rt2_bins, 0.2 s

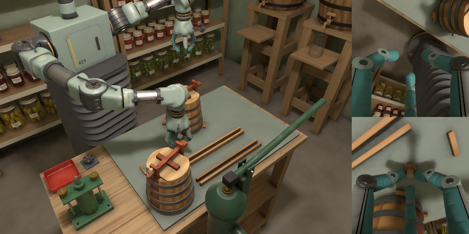R 582 45 73, 0 0 -100, -95 -32 0, 20, tips 0 -19 145, 14 8 144, -16 9 144. L 351 351 292, 0 0 -100, 75 -66 0, 44, tips 0 30 147, 26 -15 147, -26 -15 146. Base. Camera 1116 -499 856, -54 54 -65, 73 68 -4

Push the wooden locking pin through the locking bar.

0 128 128 123 128 128 128 227 128 123 130 134 132 131 122 131 131 128 128 128 128 128 128 176 128 128 128 128 128 128 128 128 128 128 128 128
